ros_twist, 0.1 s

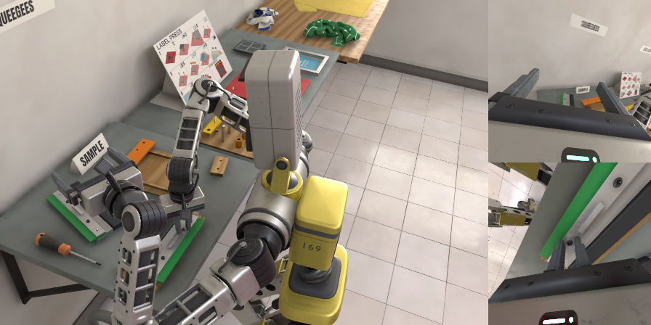R 291 42 896, 0 0 -100, 75 67 0, 19. L 398 259 1258, 86 -50 -7, -50 -87 2, 110. Base. Camera -77 853 1861, 19 -75 -63, -96 -29 5

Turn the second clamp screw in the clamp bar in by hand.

right_twist: {linear: {x: 0.000, y: 0.000, z: 0.000}, angular: {x: 0.00, y: 0.00, z: 2.08}}
right_gripper: {position: 0.019}
left_twist: {linear: {x: 0.000, y: 0.000, z: 0.000}, angular: {x: 0.00, y: 0.00, z: 0.00}}
left_gripper: {position: 0.110}
cmd_vel: {linear: {x: 0.000, y: 0.000}, angular: {z: 0.00}}
